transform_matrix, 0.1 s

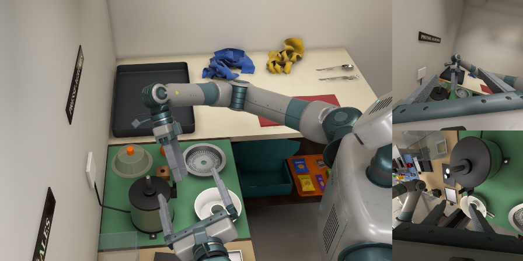R 533 -197 977, -38 56 -74, -6 -81 -58, 72. L 475 26 1200, 36 -93 -7, -85 -36 39, 128. Camera 386 616 1948, 9 -72 -69, -99 -12 0
right matrix: 0.923 -0.063 -0.380 0.533 0.174 -0.812 0.557 -0.197 -0.344 -0.580 -0.739 0.977; gripper: 0.072
left matrix: 0.390 -0.849 0.358 0.475 0.078 -0.357 -0.931 0.026 0.918 0.391 -0.072 1.200; gripper: 0.128

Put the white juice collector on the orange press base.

right matrix: 0.923 0.146 -0.356 0.514 0.319 -0.805 0.499 -0.200 -0.214 -0.575 -0.790 0.964
left matrix: 0.388 -0.849 0.358 0.475 0.079 -0.357 -0.931 0.026 0.918 0.390 -0.071 1.200
